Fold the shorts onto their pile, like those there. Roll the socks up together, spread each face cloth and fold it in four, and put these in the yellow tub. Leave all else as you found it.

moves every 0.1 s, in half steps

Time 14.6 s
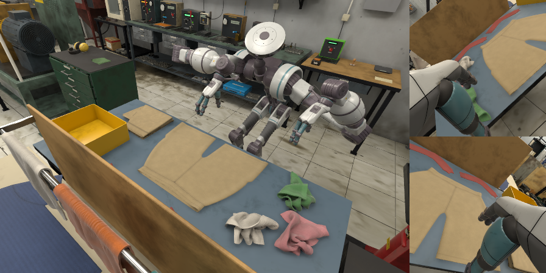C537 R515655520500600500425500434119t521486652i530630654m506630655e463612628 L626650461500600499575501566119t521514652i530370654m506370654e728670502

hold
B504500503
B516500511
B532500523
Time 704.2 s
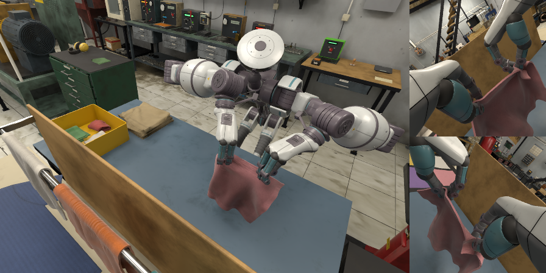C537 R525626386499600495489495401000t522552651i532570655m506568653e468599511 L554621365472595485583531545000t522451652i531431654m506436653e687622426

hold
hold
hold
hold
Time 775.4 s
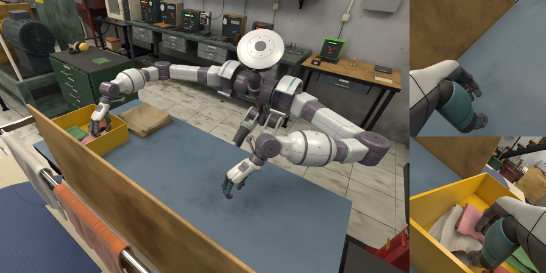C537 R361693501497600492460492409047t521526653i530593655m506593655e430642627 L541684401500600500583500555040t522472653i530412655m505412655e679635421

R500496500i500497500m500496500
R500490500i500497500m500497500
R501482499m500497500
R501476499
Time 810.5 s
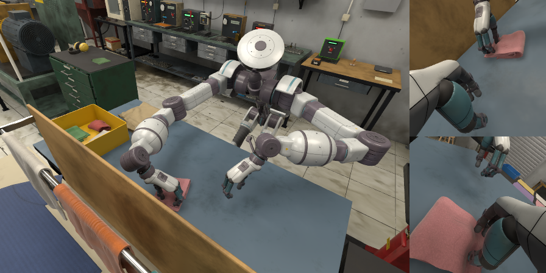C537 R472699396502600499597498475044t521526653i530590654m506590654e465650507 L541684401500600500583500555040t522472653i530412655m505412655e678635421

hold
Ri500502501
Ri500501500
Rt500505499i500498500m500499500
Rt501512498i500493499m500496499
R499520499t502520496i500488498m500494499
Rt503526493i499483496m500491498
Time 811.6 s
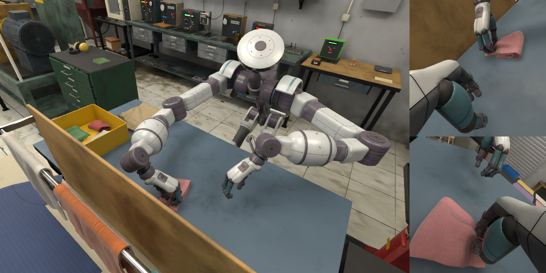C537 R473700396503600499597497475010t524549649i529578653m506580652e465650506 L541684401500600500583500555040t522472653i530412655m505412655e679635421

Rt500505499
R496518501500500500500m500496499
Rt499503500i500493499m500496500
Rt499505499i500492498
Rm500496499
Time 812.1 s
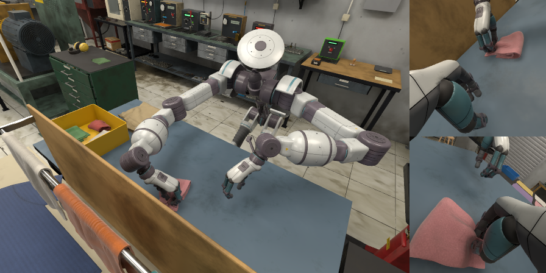C537 R473699396504600499597496475009t523548650i529577654m506578654e465650507 L541684401499600500583500555040t522472653i530412655m505412655e679635421

R496518501503500500500t500513496i500487496m500493498
Ri500486496
Rt501517494i500484495m500492497
Rt501518493i500483494m500491497
Rt501519493i500483494
Ri500482494
Rm501492497
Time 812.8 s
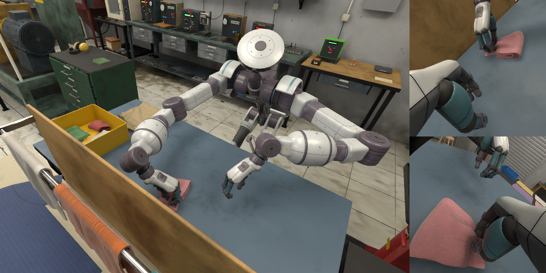C537 R473699396504600499597496475005t523550651i529575654m506575654e465650506 L541684401500600500583500555040t522472653i530412655m505412655e679635421

Rt501519492m501491496
Rt501520492i500481493
R496514501
R497508503
R499500504
R499494504
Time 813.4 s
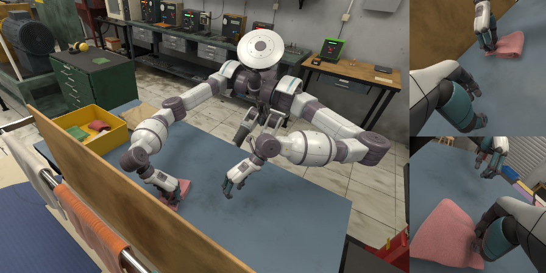C537 R472699396504600500597496475005t523550651i529575654m506574654e465650507 L541684401500600500583500555040t522472653i530412655m505412655e679635421

R500486506
R503480506
R503476506
R501476504m500493497
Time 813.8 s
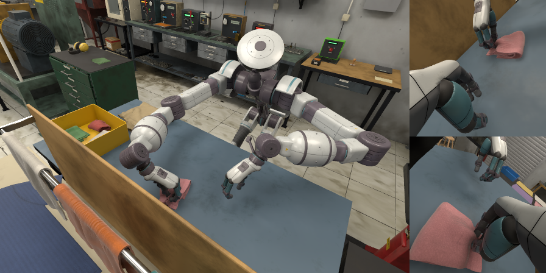C537 R473695397504600500597496475004t523550651i529575654m506573653e463649508 L541684401500600500583500555040t522472653i530412655m505412655e679635421

R501478504
R501478504
R501480504
R501484504e493488507
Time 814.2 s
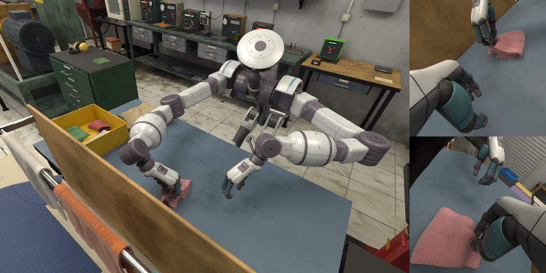C537 R473691398504600500597496475004t523550651i529575654m505572653e462647509 L541684401500600500583500555040t522472653i530412655m505412655e679635421

R501490501
R500494500
hold
R500500500
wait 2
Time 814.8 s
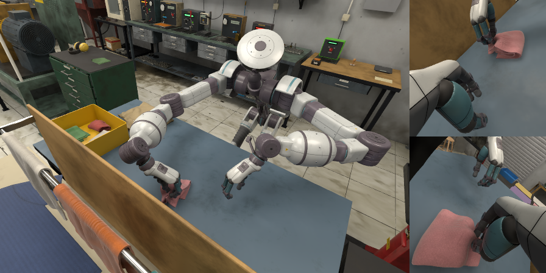C537 R473689398504600500597496475004t523550651i529575654m505572653e461646509 L541684401500600500583500555040t522472653i530412655m505412655e679635421

R501496504
R503490508
R504482513
R506476517
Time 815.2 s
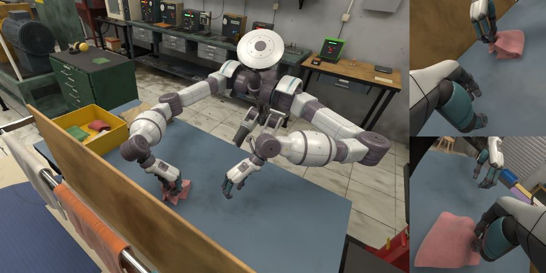C537 R474688400504600500597497475004t523550651i529575654m505572653e460646511 L541684401500600500583500555040t522472653i530412655m505412655e679635421

R506474520
R506472520
R507470518
R506470520m501493497
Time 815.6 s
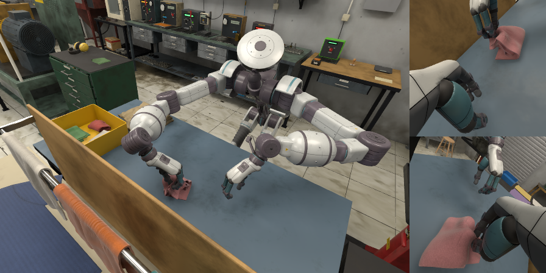C537 R475681404503600500597497475004t523550651i529575654m505572653e456645515 L541684401500600500583500555040t522472653i530412655m505412655e679635421

R504474518
R504480516
R503484511i500481493
R504490507e493492510
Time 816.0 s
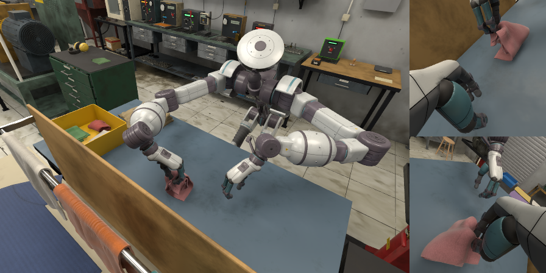C537 R476677407503600500597497475004t524550651i529575654m506572653e453644518 L541684401500600500583500555040t522472653i530412655m505412655e679635421

R503494503
Rt501521491
hold
hold
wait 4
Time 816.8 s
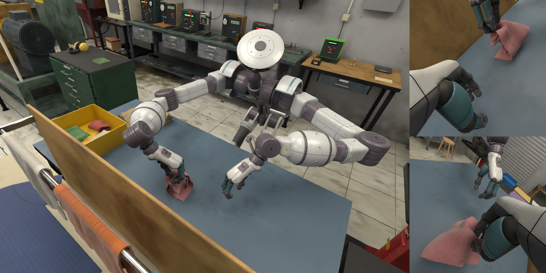C537 R476677407504600500597496475004t524550651i529575654m506572653e453643518 L541684401500600500583500555040t522472653i530412655m505412655e679635421

R499500501t501518493i500482494m500494498 L490500499500508500500
R497500503499500499500t500512496i500487496m500496499 L480500497499516501500t500499500i500501500m500501500
R494500503t499508498i500490497m500497499 L469500497500526503500t500497500i500502500m500502500
R493500504t499506498i500491497m500498499 L462502496499532504500t500499500i500501500
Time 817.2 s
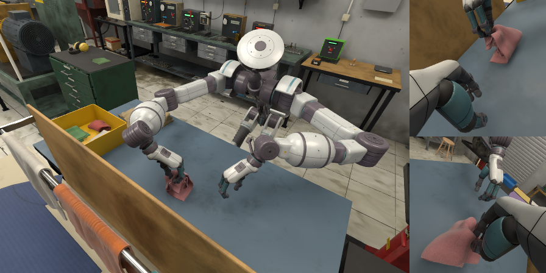C537 R475677408504600499597496475005t523548652i530575655m506572654e452643519 L537684401499600500590501544037t522470653i530414655m505414655e676636420

R492498506500500497500t499504499i500493498 L456502496500538506500t500499500i500501500
R492500506t499503499i500494498m500499499 L453504496500538506500t500497500i500502500m500502500
R490502507500500497500t499502500i500495499m500499500 L453502496500538506500t500498500e463504486
R490500507t499502500 L453502496499536507500t500498500i500502500e465504488
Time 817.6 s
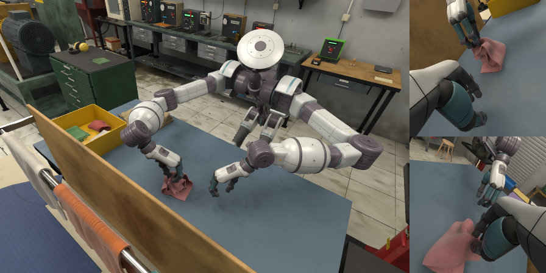C537 R474677409506600499597494475007t523546653i530574655m506573654e452644520 L527685400495600500598505519033t522468653i530415655m505416655e669637418

R489500509500500497500t499502500i500496499 L455500495499534507500t499500500m500502500
R492498506499500496500 L456504496501532507500t500499500
R492502506 L458504498501530507500t500497499i500502499m500502499
R490500507500500497500 L459506496500526508500t500498500i500503500m500502500
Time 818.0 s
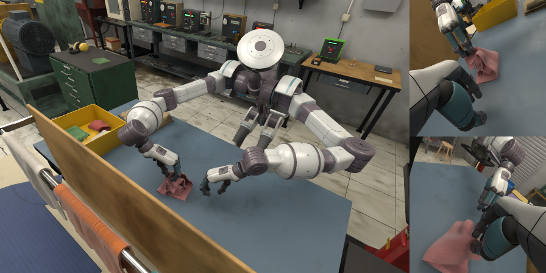C537 R472677410508600498597492475007t523545653i530573654m506573654e451645522 L518685399491600502600509496029t522467653i530417654m506418654e661640415

R490500507500500497500 L458502498499524507500i500501500m500501500
R489500509t499502499 L460504498499520507500t500499500m500501500
R489500509499500496500 L460504500501516507500t500499500i500501500m500502500
R489500509 L463504497501512507500m501500500e469512495
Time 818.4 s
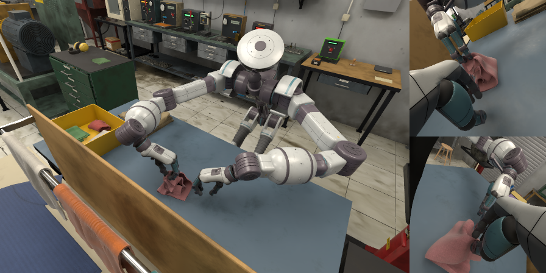C537 R470677412510599498596489475007t523545653i530573654m506573654e449645523 L510686399486599503598514483026t522466653i530419654m506420654e653644413

R489500509499500496500 L463506497501508507500t500498500m500501500e469508495
R489500509 L463504497500506508500t499500500m500501500
R489500509499500496500 L465506499500502508500t499497500i500503500m500503500
R490500507 L466506500500500508500t500499500i500501500m500501500
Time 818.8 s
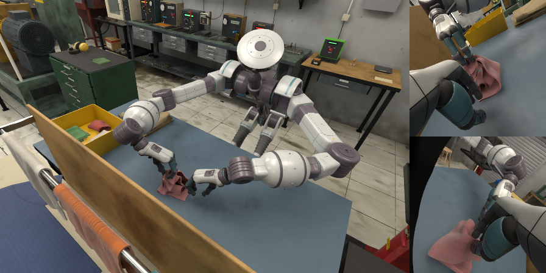C537 R468677413513599497596487475007t522545653i530572654m506573654e448647525 L502687399481598504596519480022t521464653i530421654m506421654e647646413

R489500509499500496500 L469508500501500510500t500497500i500502500
R487500510499500496500 L469508500501500510500t500499500i500502500m500502500
R486502509500500494500 L470508499501500510500t500501500i501500500m500501500
R487502510500500494500 L469508500501500510500t500498500i500501500m500502500
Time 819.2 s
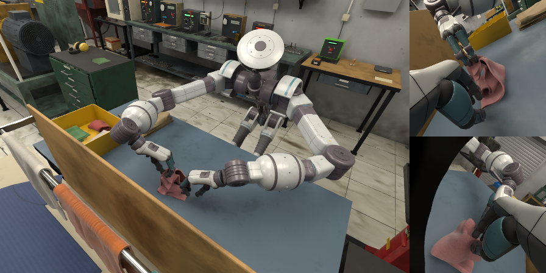C537 R465677415516599496596484475007t522545653i530572654m506573654e447648527 L496688399475597505595526480021t521463653i530422654m506422654e643649412

R487502510e493500510 L472512500501500510500i500502500m500502500
R486502511499500496500e492500511 L472512500501500510500t500499500i500501500m500501500
R487500510499500496500 L476508502501500510500t500498500i500502500m500501500
R490502510499500496500 L480508500503498508500
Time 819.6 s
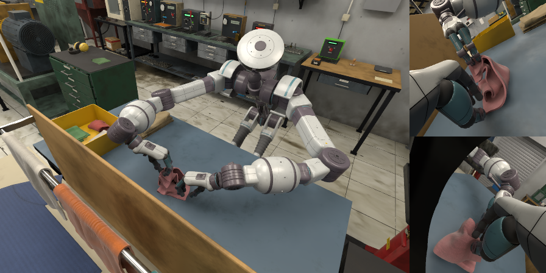C537 R463677417519598495595481475007t522545653i530572654m506573654e446648529 L490690399469595507593532480016t522460653i530424654m506424654e640653413

R494502506 L486508500501498507500t500498500m500501500
R496500504500500497500 L492504500t500500501
L496502501500500503500t500499500i500501500
R499500501 Lt499500500i500500501
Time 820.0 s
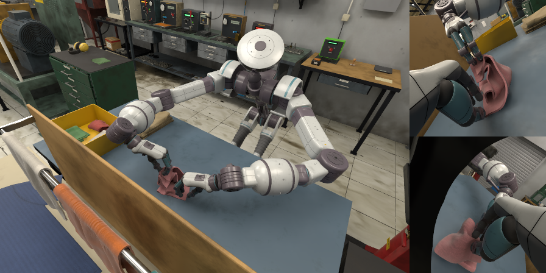C537 R462677418520598495595479475007t522545653i530572654m506573654e445649530 L489691399466594507592535481014t522459653i530425654m506425654e640655413

Li500500501
Lt500501500i500500499
Li500500499
hold
R501496499t500508498i499494499m500497499 Lm500499500
R504488499500500503500t501517494i499488496m500494497 L504496499500500497500
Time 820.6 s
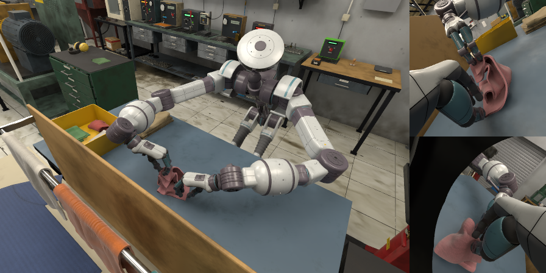C537 R463677418520598495595479475005t522546653i530572655m506572654e445649529 L489691399466594507592535481015t521460653i530425654m506424654e640655413

R507476496501500504500t502527489i499482493m501491496 L510494499499500496500t500502500i500498500m500498500
R511466494501500507500m501491496 L516490498499500493500
R515460493503498508500 L518490498499500493500t500503500i500497500m500497500e508478497
R517456491501498510500i500482493 L520488497499500493500e508476497
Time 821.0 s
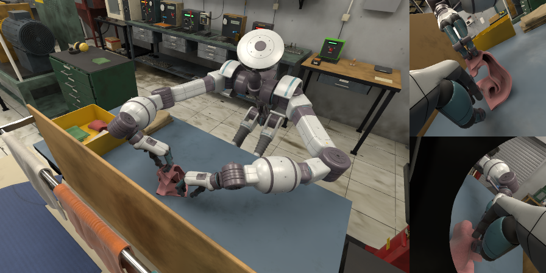C537 R465670417515599497596485476002t522548652i530571654m506570653e446645528 L492689399470595506593530481020t521462653i530422654m506422654e641653413

R517454491503500508500t502526490 L523488497499500493500t500503500i500497500m500497500
R517454491503500508500e508462489 L524488498499500493500
R518452490501500507500e508460489 L524486498499500493500t500503500i500497500m500498500
R518452490501500507500t502526489i498481492m500491496 L524488498i500497500m500498500
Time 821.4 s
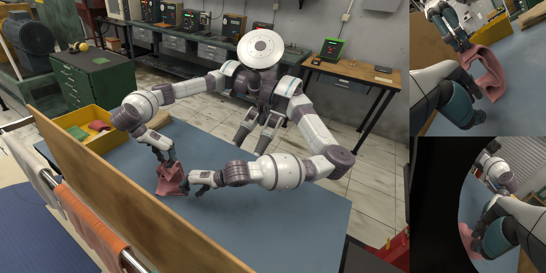C537 R467662415510599498596490476002t523548652i531571655m506570654e448638525 L496687398474596505595526481026t521465653i530419654m506419654e644649412

R520454491501500507500 L524488498500500494500t500502500m500497500
R521456490503500508500 L525488497500500494500t500503500i500497500m500497500
R521454490501500507500 L525486497m500497500
R520454489501500507500 L527488498500500497500t500503500i500497500m500497500
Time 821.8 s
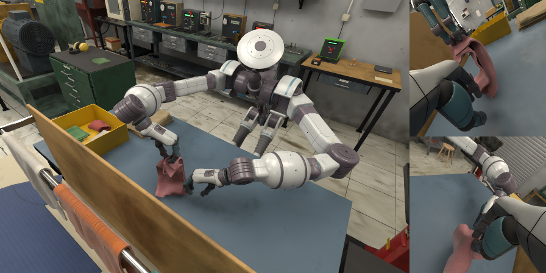C537 R471653413505600499597495475002t522548652i529571654m505570653e450632521 L501685398477597505595523481032t521468653i530416654m506416654e647647413

R521456490501500507500 L525488500500502497500t501503500
R520462491501500507500 L523488500500502497500t501503500i500497500m500498500
R513470493 L518492498500500497500t500503500m500498500
R508480494 L513494498
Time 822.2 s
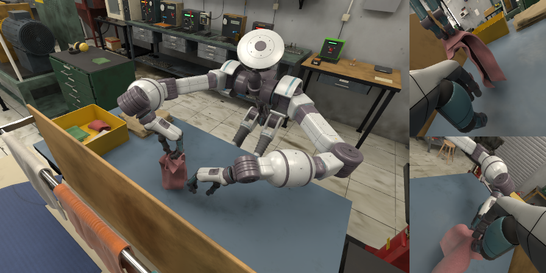C537 R475645411501600500597499475002t522548652i529571654m505570653e453626518 L506682398479598505596522480039t521472653i530412654m506412655e651646413

R506488497501500501500 L507498499t500501500
L503498500
hold
R500500500
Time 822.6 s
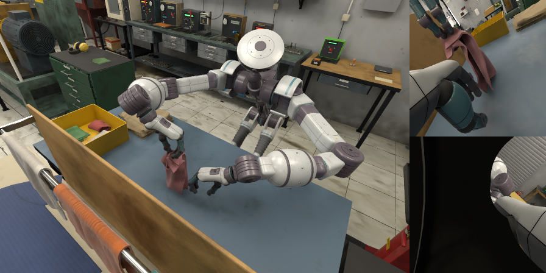C537 R475644411500600501597500475002t522548652i529571654m505570653e454625517 L507682397479598505596521480040t521472653i530412654m506412655e651646413

hold
hold
hold
hold
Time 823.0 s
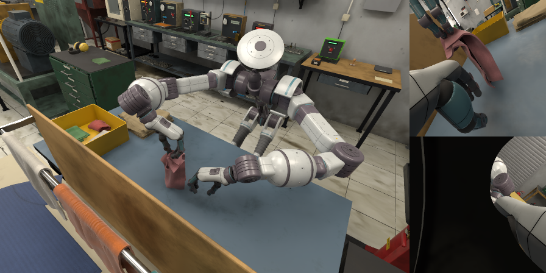C537 R475644411500600501597500475002t522548652i529571654m505570653e454625517 L507682397479598505596521480040t521472653i530412654m506412655e651646413

hold
hold
hold
hold
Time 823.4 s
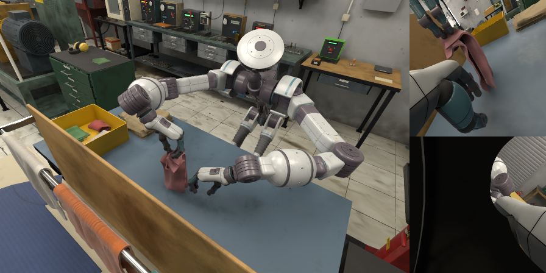C537 R475644411500600501597500475002t522548652i529571654m505570653e454625517 L507682397479598505596521480040t521472653i530412654m506412655e651646413

hold
hold
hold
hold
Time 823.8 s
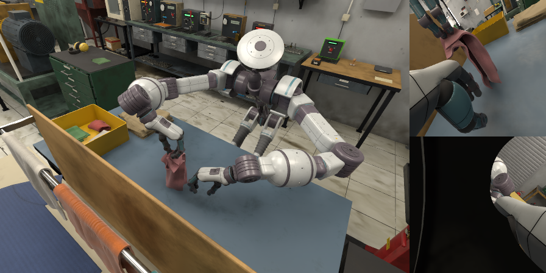C537 R475644411500600501597500475002t522548652i529571654m505570653e454625517 L507682397479598505596521480040t521472653i530412654m506412655e651646413

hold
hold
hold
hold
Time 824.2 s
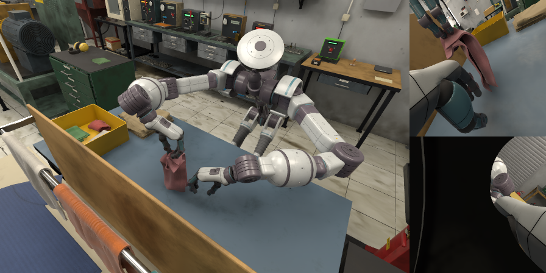C537 R475644411500600501597500475002t522548652i529571654m505570653e454625517 L507682397479598505596521480040t521472653i530412654m506412655e651646413

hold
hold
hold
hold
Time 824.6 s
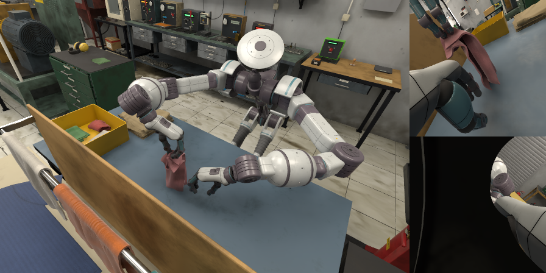C537 R475644411500600501597500475002t522548652i529571654m505570653e454625517 L507682397479598505596521480040t521472653i530412654m506412655e651646413

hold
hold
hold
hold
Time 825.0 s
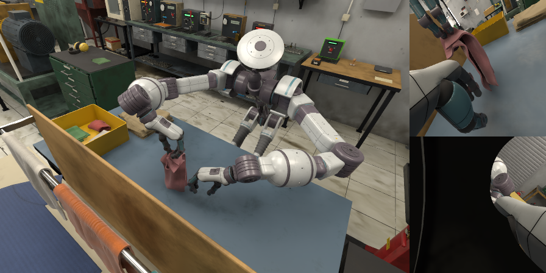C537 R475644411500600501597500475002t522548652i529571654m505570653e454625517 L507682397479598505596521480040t521472653i530412654m506412655e651646413

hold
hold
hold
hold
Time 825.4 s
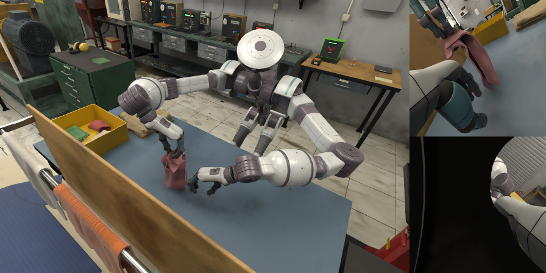C537 R475644411500600501597500475002t522548652i529571654m505570653e454625517 L507682397479598505596521480040t521472653i530412654m506412655e651646413

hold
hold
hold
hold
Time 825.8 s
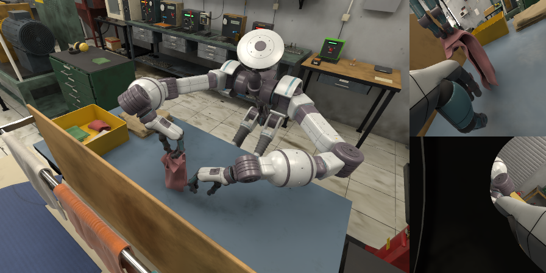C537 R475644411500600501597500475002t522548652i529571654m505570653e454625517 L507682397479598505596521480040t521472653i530412654m506412655e651646413

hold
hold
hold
R503500508e490494516
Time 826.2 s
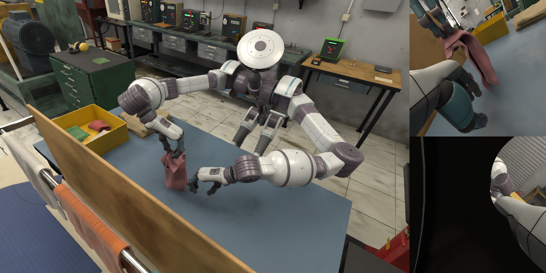C537 R475644411500600501597500475002t522548652i529571654m505570653e454625517 L507682397479598505596521480040t521472653i530412654m506412655e651646413

R507502518500502500500e480502526
R512502531500504500500
R514506539500504500500
R516508547500504500500
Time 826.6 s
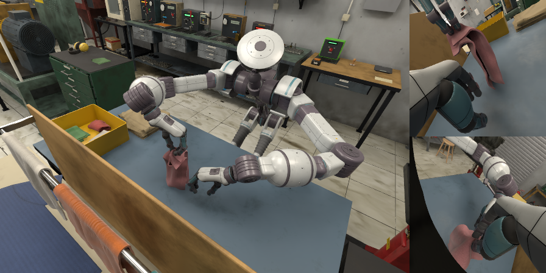C537 R478645417499600500596501473002t522548652i529571654m505570653e449626523 L507682397479598505596521480040t521472653i530412654m506412655e651646413

R519514549500506500500
R522516552500506497500e462520555
R520518554500506497500
R520520556501506499500
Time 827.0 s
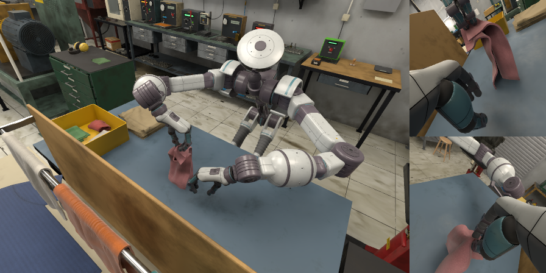C537 R481647426499600500595501470002t522548652i529571654m505570653e442630534 L507682397479598505596521480040t521472653i530412654m506412655e651646413

R522526558501508499500
R522530555501508499500
R522530555501506499500e472520557
R519532552501504499500 Le503494500
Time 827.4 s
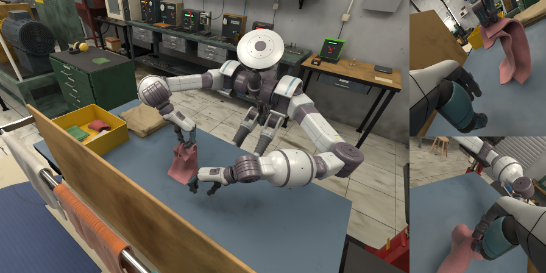C537 R486653438499600500594501465002t522548652i529571654m505570653e436635545 L507682397479598505596521480040t521472653i530412654m506412655e651646413

R517532548
R517532545
R516532541
R514534539
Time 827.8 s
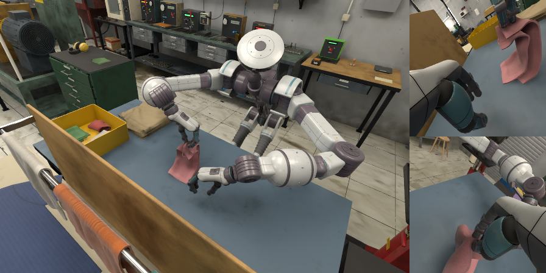C537 R490660448499600500593501464002t522548652i529571654m505570653e433639554 L507682397479598505596521480040t521472653i530412654m506412655e651645413

R514534537
R514534537
R513534532
R510532527e492512531
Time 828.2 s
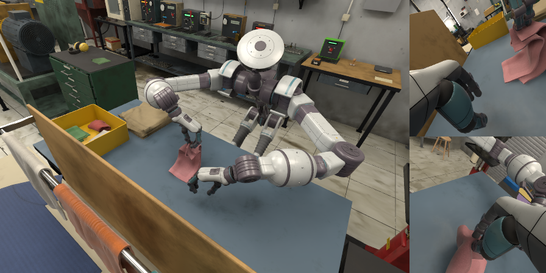C537 R492666454499600500593501464002t522548652i529571654m505570653e431644561 L507682397479598505596521480040t521472653i530412654m506412655e651645413

R507528521
R504520516
R504514510
hold
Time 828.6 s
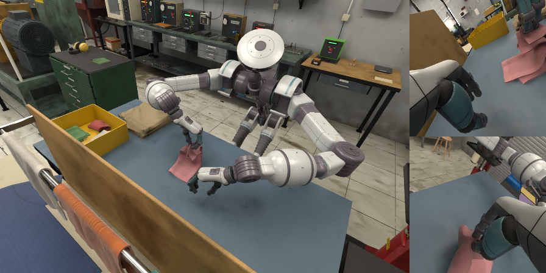C537 R493671458500600500593500464002t522548652i529571654m505570653e430645564 L507682397479598505596521480040t521472653i530412654m506412655e651645413

R501502501
R500500500500502500500
hold
hold
hold
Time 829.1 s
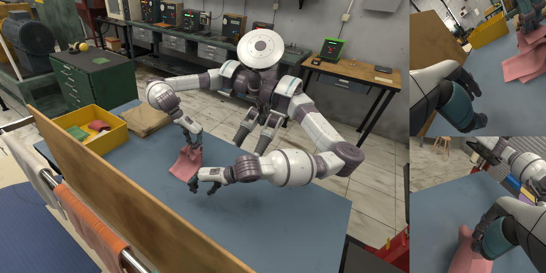C537 R493671458500600500593500463002t522548652i529571654m505570653e430645565 L507682397479598505596521480040t521472653i530412654m506412655e651645413

L499502513500500503500t500499500
L496504527500500506500t500495500i500502500m500502500
L495508542501500510500t500499500i500500501
L495510551503500511500t500497500i500503500m500505500
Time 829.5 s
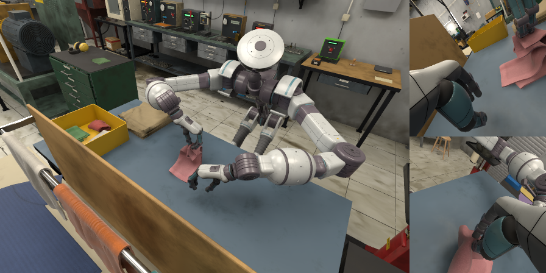C537 R493671458500600500593500463002t522548652i529571654m505570653e430645565 L506683404475597505595526481036t521470653i530413655m506414655e653646414

L493512558503500511500t500497500i500505500
L492510559502500513500t500495499i500504499m500501499
L491512558503500514500t501486497i500509498m500504499e520512505
L489512554504500513500t500499500i500502500m500503500
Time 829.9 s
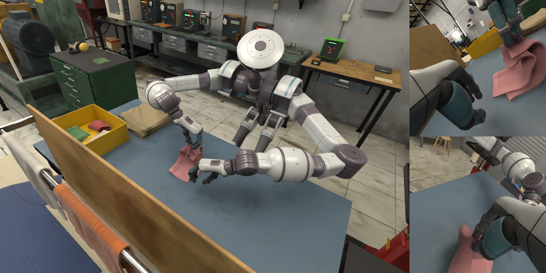C537 R493671458500600500593500463002t522548652i529571654m505570653e430646565 L504685414468594506592533481024t522463652i530419654m506417654e657649415

L489514548503500508500t500500501i500502501m500504501
L489514543501500507500t499502502i500501501m500504501
L489514540501500507500t500498501i500503500
L489514537501500507500t500495499i500504499m500503499
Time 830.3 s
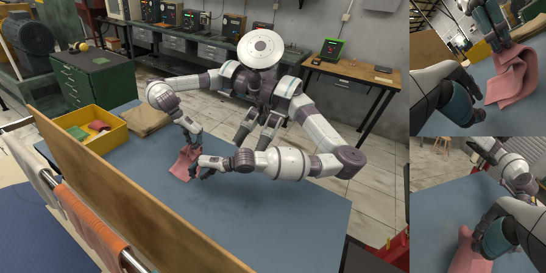C537 R493671458500600500593500463002t522548652i529571654m505570653e430646565 L502688424462592508590539482018t522461653i530422654m506423655e658651415

L490514535501502507500t501488497i500508498m500505498
L490514533t500499500i500501500m500501500
L490516530501500504500t500501500
L490516530501500504500t499505502m500499501e496500499
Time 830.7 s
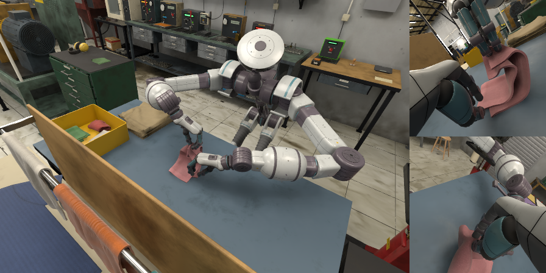C537 R493671458500600500593500463002t522548652i529571654m505570653e430646565 L500691430459591509589542482013t522458652i530425654m506425654e658653415

L492516526501500504500t500501500e497504500
L492514523t500496499i500502499m500502499e494506500
L492514517500500503500t500499500i500498500m500501500e494508500
L493512513t500501501i500500501
